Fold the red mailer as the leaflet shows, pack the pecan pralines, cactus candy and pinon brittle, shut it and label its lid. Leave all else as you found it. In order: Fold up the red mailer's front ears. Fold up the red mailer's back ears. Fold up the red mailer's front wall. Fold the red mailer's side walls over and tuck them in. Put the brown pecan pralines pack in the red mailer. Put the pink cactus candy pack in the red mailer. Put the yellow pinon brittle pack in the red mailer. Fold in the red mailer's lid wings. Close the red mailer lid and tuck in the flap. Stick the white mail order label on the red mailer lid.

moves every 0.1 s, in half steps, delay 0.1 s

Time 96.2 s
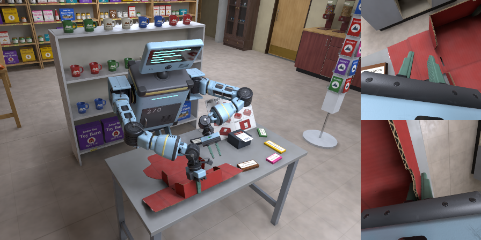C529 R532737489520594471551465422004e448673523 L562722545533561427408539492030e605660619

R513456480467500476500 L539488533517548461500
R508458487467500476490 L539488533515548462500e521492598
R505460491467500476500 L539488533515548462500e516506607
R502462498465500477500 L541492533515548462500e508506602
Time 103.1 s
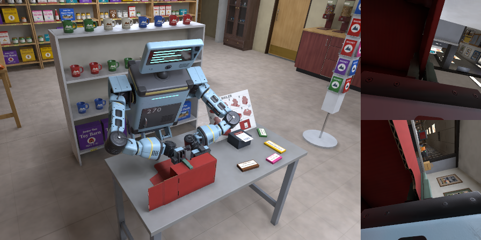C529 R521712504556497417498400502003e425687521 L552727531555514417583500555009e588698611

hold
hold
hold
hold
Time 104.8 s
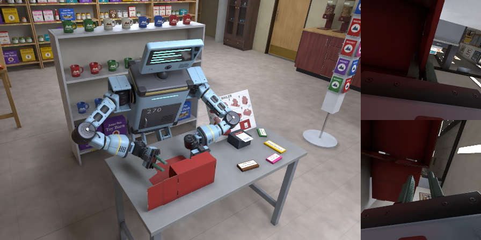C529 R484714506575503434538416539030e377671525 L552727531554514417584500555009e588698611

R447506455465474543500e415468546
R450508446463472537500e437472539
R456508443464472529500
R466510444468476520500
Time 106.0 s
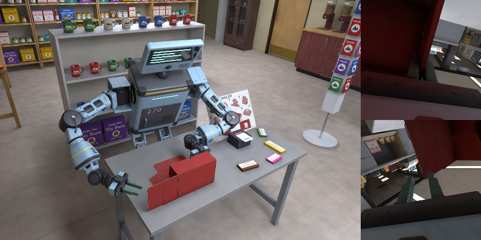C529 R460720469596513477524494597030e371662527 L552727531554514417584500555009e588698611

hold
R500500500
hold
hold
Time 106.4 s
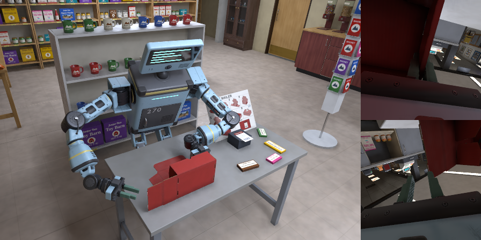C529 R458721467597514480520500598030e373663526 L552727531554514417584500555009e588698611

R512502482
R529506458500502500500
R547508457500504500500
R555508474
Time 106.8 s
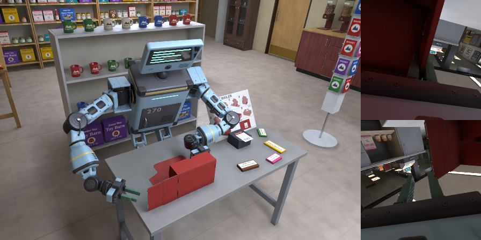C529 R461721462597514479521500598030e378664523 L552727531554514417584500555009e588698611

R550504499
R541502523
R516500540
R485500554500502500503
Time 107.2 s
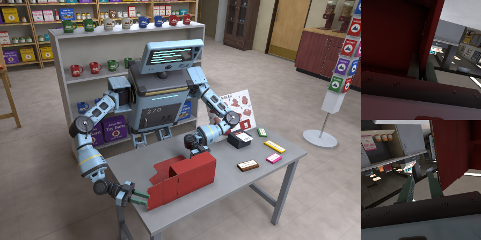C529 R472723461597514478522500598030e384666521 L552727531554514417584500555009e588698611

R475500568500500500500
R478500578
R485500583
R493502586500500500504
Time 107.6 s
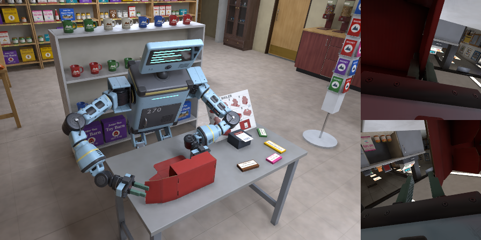C529 R468723475596514478523500597032e372665527 L552727531554514417584500555009e588698611

R503504584
R511506583500500500505
R521508580500502500500
R531510577500506500510
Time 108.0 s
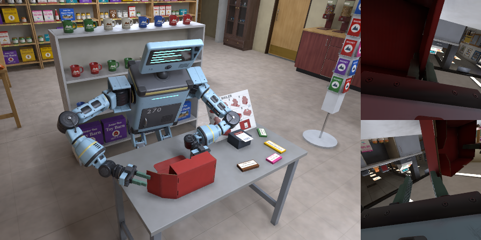C529 R469723496596514477523500597041e362668535 L552727531554514417584500555009e588698611

R539510565500508500500
R548508554500508500513e517532494
R556508541500506500500e532528482
R561508530500502500514
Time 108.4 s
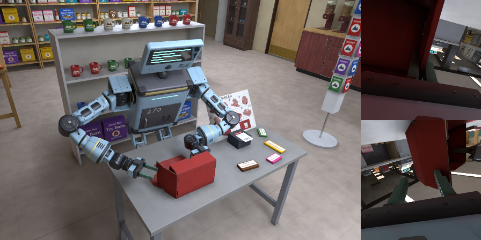C529 R477725509595514472528500596064e363674535 L551727531554514417584500554009e588698611

R563508516
R561508506500500500512
R555508493498506502500
R552506483498510502500
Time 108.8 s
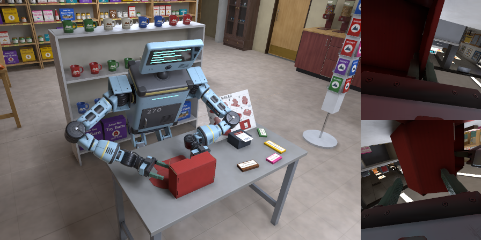C529 R491726513595514471529499596089e373680530 L552727531554514417584500554009e588698611

R547504473500516500500
R538502471500524500482e554508479
R528500470500532500500e552508483
R520498471500538500466e551514487
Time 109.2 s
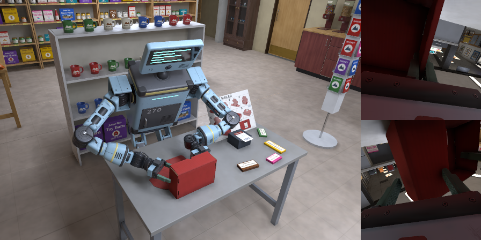C529 R501727508591514460540500592089e384683525 L552727531555514418583500556009e588698611

R510500470500546500500e553522491
R505500475500550500490
R501500478500554500484
R497500480500554500473
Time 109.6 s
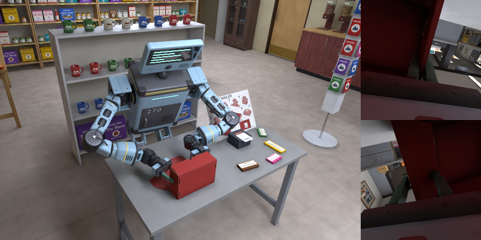C529 R504727502573514433567500574052e396687523 L552727530556514418583500556009e587698610

R494500487500538500500
R493500493502514498490
R491500491500502498490
R491500493500498498490
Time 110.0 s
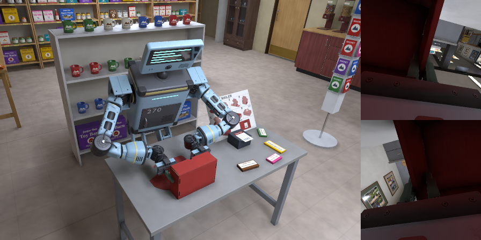C529 R502727499552514416585500553018e404694524 L552727531556514418583500556009e587698611

R493500493500500500491
R497500496500500500495
R499500496500502500495
R499500496500502500495
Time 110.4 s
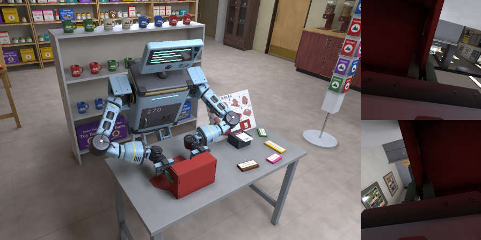C529 R501727498553514417584500554009e402693524 L552727530555514418583500556009e587698610

hold
hold
R499496494515504510505e505478489 L496496499515502510505
R499492492533504520500 L496492499531504520500
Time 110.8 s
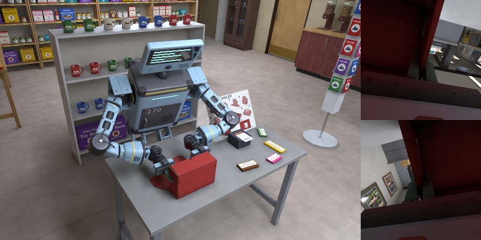C529 R501727498554514417584500555009e402693524 L552727530555514418583500556009e588698610

R501492494538504525500 L498492498538504525500
R501496494538504525500 L498496498538504527500
R501500494540504525500 L498500498538504525500
R499504494540504525500 L496504499538502525500
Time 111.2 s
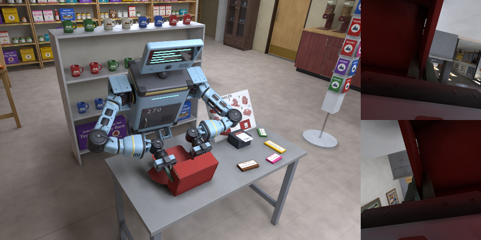C529 R501726498548544425584500554009e402684520 L552726530550544426583499556009e591693610

R499508496540504525500 L496506499538502525500
R499512496538504525500 L496510501538504525500
R500516498538504525500e531464488 L496514501538504525500
R498520498540504525500 L496518501538502525500
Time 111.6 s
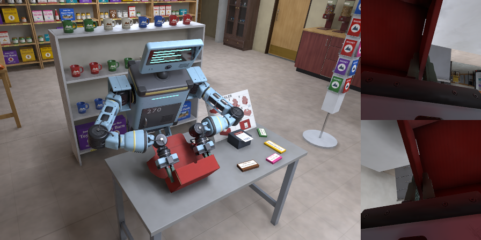C529 R501727497537572442584500554009e406675517 L552728529539572443584498555009e592689608

R496526501540502525500 L494522503538502525500
R496530503540502525500 L493526505538504525500
R495534505540504525500 L491530507538504525500
R493538507538504525500 L491532507537502523500
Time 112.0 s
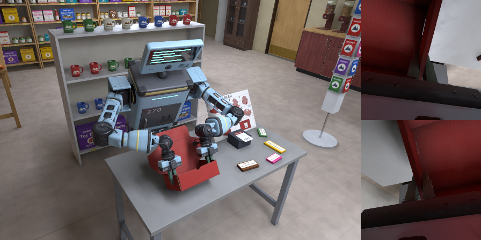C529 R500731497522592466584500554009e413670515 L551732530523592467584498554009e591687605

R491540509538504525500 L489536510537502523500
R490544513538504525500 L487538512537502523500
R490544515537502523500 L486540514537504523500
R490542515535502519510 L486538516535504521510
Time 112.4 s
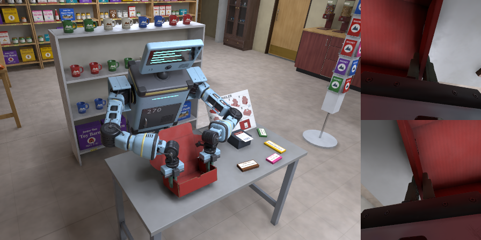C529 R498740500500600499585501553009e425673517 L549741533502600499585498553009e585689600

R495528509520504511504 L489524510522502513504
hold
R498508498500502500500
R500508498498502498500 L498502498497502496500
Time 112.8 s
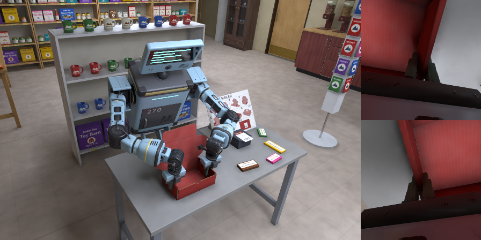C529 R497743502492599512585500553010e429675518 L548745535494599513585498552014e583690598

R503508490485502492500 L503502496487500490500e511494509
R506506485474502483500 L509502491476500485500
R506504485469502480500 L511502488471500482500
R506502483469502482500 L511502488469500482500
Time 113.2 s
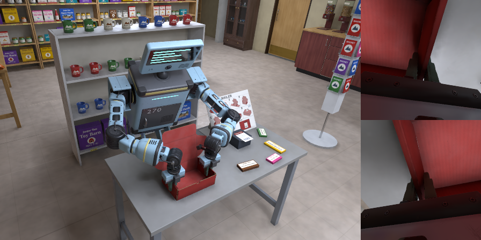C529 R498745500500600500585500552013e423675517 L548745533502600500585498552013e586689601

R506502483469500482500e467494496 L511500488469500482500
R508502485469500480500 L511500488469500482500
R506500485469500480500 L509498489469500482500
R506500487471500482500 L509498489471500482500
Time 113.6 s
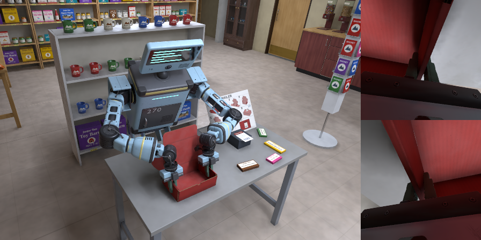C529 R500745497515596476585500552013e416675517 L550745530515596477585499552013e589690606

R506500487471500482500 L509498489471500482500
R506504487472500484496 L509500489472500484496
R503506492483500490500 L507502493483500490500
R501506496494500497497 L504506499495500495497
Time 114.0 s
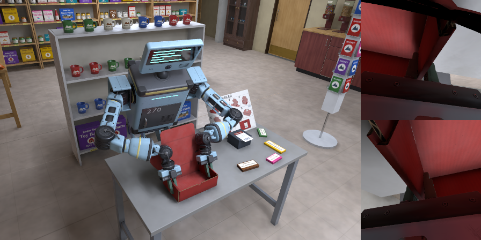C529 R501745495526587459585500552012e413677517 L552744528525587458585500552010e590692608

R502508498498500498497 L504510499500500498500
R502510498
R502512498 L502512500
R500512498 L502514500
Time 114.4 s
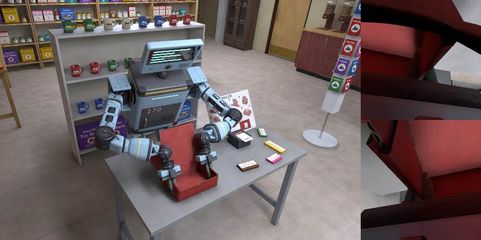C529 R501745495526586457585500552009e412678517 L552744528527586457585499553009e590692608

R500512498 L502522500
L502532500
L502540502
L502546502
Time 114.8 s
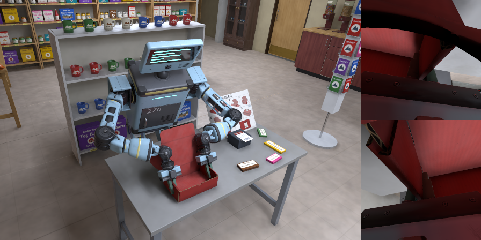C529 R501745495526587458586500552009e413678517 L552745528527586457585500552009e589693608

L503546504
hold
hold
hold
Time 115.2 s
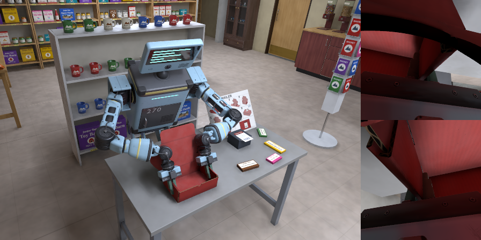C529 R501746495525587458586500551009e413678517 L552746527526587458585500552009e589693608

L505544505497500494500
L505546505499500492500
L507546505499500492500
L507544505497500492511
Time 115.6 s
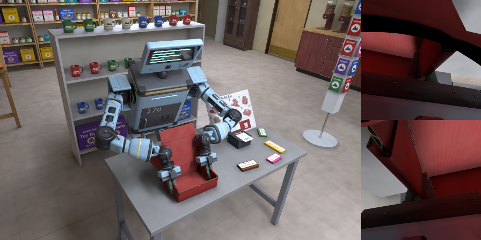C529 R500746495525587458586500551009e413678517 L552746528526587459586499552009e589693608

L507544505
hold
R504506497
hold
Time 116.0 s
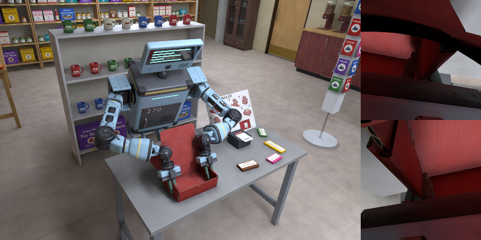C529 R500745495525587458586500551009e413678517 L552747528526588461586498552020e589693607

hold
R504508497 L508536501
R504516497 L506524499489500493500
R504526497 L504510497487500496500
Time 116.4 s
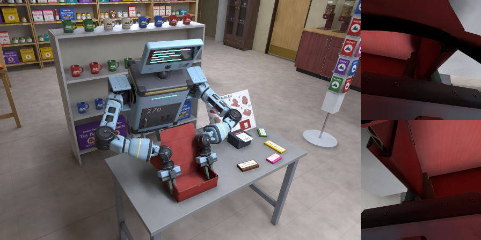C529 R500745495525587458586500551009e413678517 L552747528526589461586498552020e589693607

R504536497 L504498497487500496500
R502542498 L504492499489500495500
R502544498 L504494499
hold
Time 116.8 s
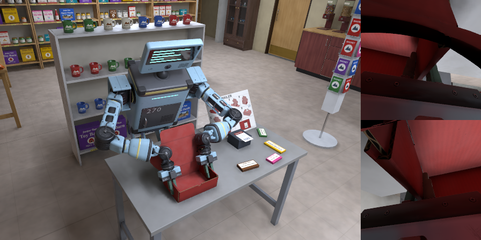C529 R501746495526587458586500552009e413678517 L552745528526587458585500552021e590692608

hold
hold
hold
L503504496
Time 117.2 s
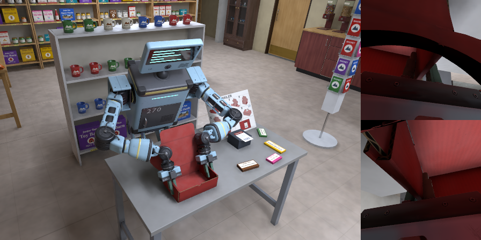C529 R501746495526587458586500552009e413678517 L552745529527586456585500552020e590693609

R502544498496500499500
R499546496492500503500
R499548496
R499548496492500503500
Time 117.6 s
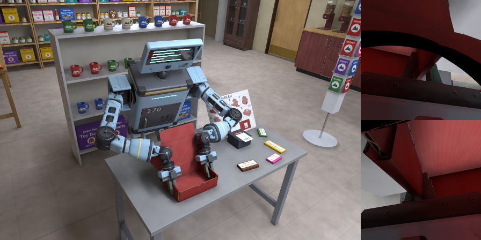C529 R501746495525587457585501552009e413678517 L552744529527586456585500552020e590693609

R499546496492500501511
hold
R499546496
hold
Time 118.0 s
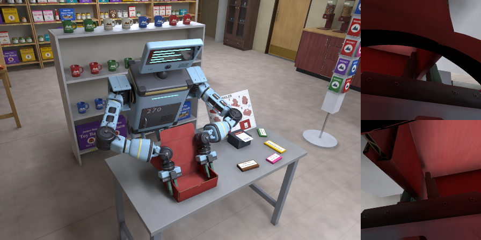C529 R501747495524588459585502552020e414678517 L552745529527586456585500552020e590693609

hold
hold
R501542490486502500514
R500542486484502502500
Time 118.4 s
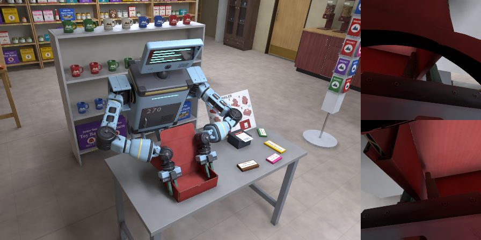C529 R500747495523588459585502553020e414678517 L552745528527586456585500552021e590693609

R502542484484500502500
R501544480482502502500
R501544478482502502500
R503546475482502502500
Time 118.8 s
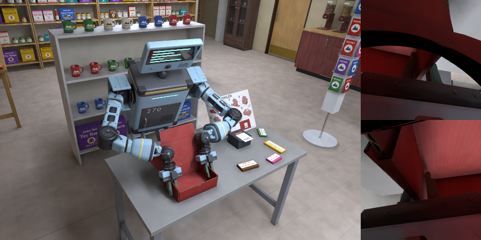C529 R500747495519588457584507553025e416678517 L552744529527586456585500552021e590693609

R503546475
hold
hold
R503546479488504498500
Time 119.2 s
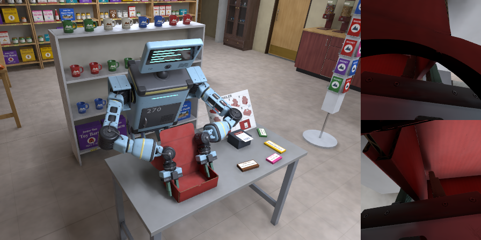C529 R500747494518588456584510554034e417678517 L552744529527586456585500552020e590693609

R505548477486504498500
hold
R503550479486504500500
hold
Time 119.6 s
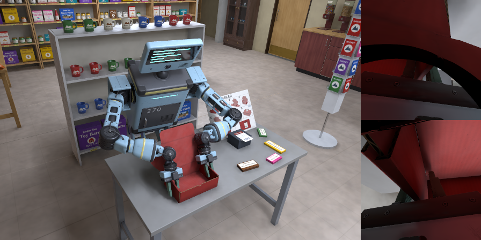C529 R500747494516588456584512554034e419678517 L552744529527586456585500552020e590693609

hold
hold
R504532487490504489500 L503506494500500500495
R503514494494504483500
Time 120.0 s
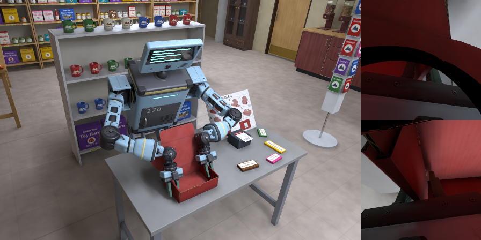C529 R501747494517588457584510554034e418678517 L552744529527586456585500552016e590693609

R502498498495504480500 L503508496500500500495
R500486502498504482500
R499488504496502486500 L504508499500500498497
L504510499
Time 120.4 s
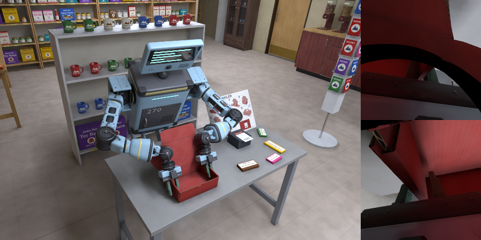C529 R501745495525587458585501552034e414678517 L552745528526586456585500552009e590693609

L504518497500500500497
L504528497
R502504498500500500500 L503534496
L505542495
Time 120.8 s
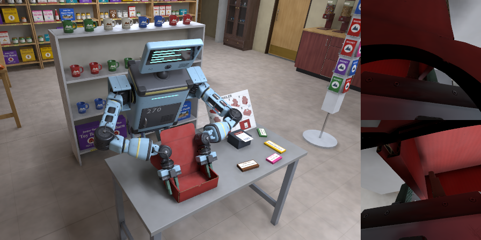C529 R501744495527586456585500552034e412678517 L552745528527586456585500552009e590693609

L505540495500500500505
L505538495498500500524
hold
hold
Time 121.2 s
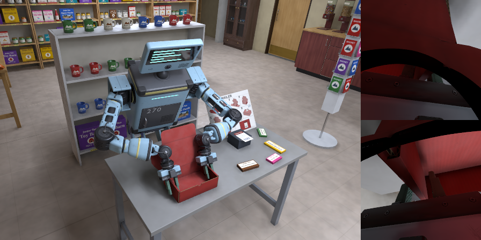C529 R501744495527586456585500552034e412678517 L551746528524587458586501551030e589693608

hold
L511530492493498493500
L513532492494498489500
L517536492498498484500
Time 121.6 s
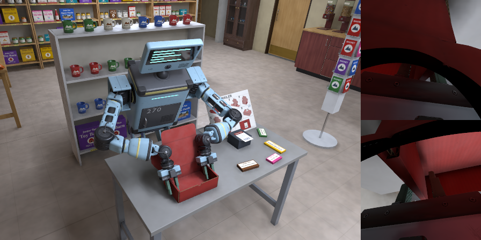C529 R501744495527586456585500552034e412678517 L551747528524588459586501551034e589693608

L519540489500498482500
L519544489499498480500
L521546493499500480500
L521548493500500482500
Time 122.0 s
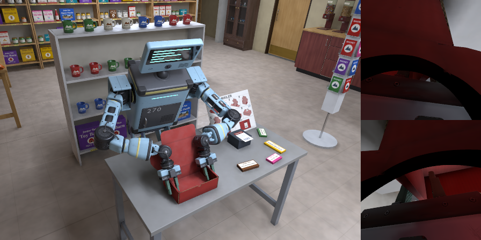C529 R501744495527585455586500552034e412678517 L553747528531588465585491552034e586692604

R501506494 L501504494500500500500
hold
hold
R505502507500500500500
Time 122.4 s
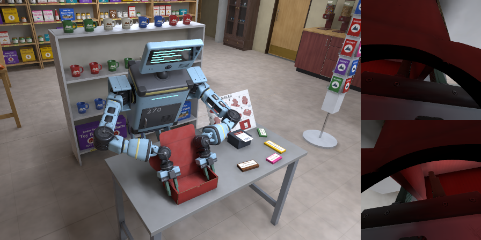C529 R500745493526586456586500551034e411678517 L552746527530590469584490554034e586692603

hold
R500502498500500500500 L500500498500500500500
hold
hold
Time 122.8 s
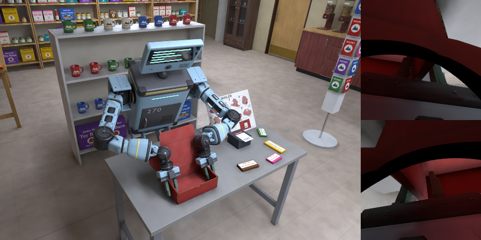C529 R499744492526585455587501550034e411678517 L553745527531590470583490555034e586691603

R498500498500500500500 L500500500500500500500
R493496495
R491494493
R491494495
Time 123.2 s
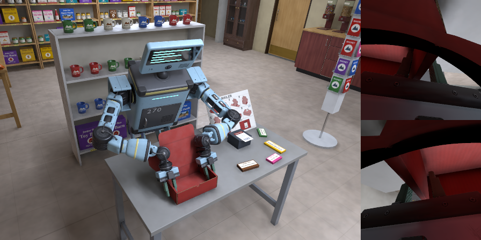C529 R498744491525585455587501550034e410678517 L552745527530591470583490555034e586691602

hold
R498500498
hold
hold
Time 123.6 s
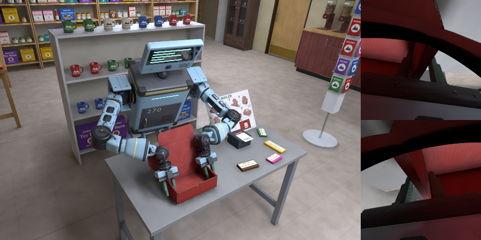C529 R497743491526585455586501550034e409677517 L552745527530590470583491555034e586691603

R500502500 L504510501
R500506500 L504514501
R500508500 L504516501
R500508500500500500516 L504518499502498498516
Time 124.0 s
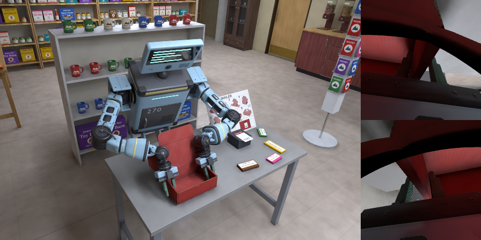C529 R497744491526585455586501550034e409677517 L552746527530591470583491555034e586692603

R500506498
L504510499500500498500
hold
L502506502
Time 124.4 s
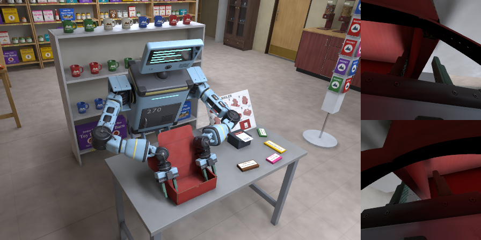C529 R497744491526585454586501550050e409678517 L552747527530591471583490556050e585692602

hold
hold
R500486500513496508500 L488482487493504505500
R502470500528494516500 L477458477490506513500
R504458501533496520500 L480446485509504523500
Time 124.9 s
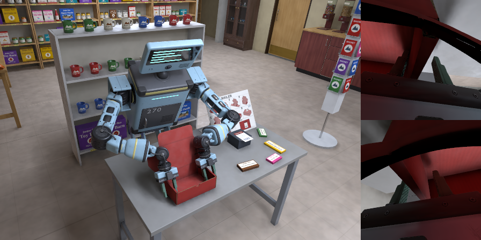C529 R496743491524588458586501551050e409676517 L551746526528591469583493555050e585692603

R499460504535498521500 L492444501536502529523
R497452504535500523500 L503432506547500532500
R494442503535502521524 L515424510544494530500
R483446496530508516500 L550444526527472521500
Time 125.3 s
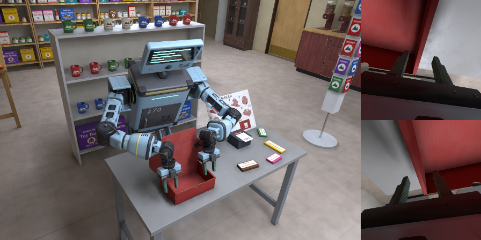C529 R497732491508599486585501553050e419667515 L550730525506600493584499554050e584682596

R468458486522518511500 L588470541509450507500
R448474475511530507500 L608490552502440502500
R433486465504538503500e449488499 L608498554500438500500
R424492460500542500500e439492500 L605504558500438500500
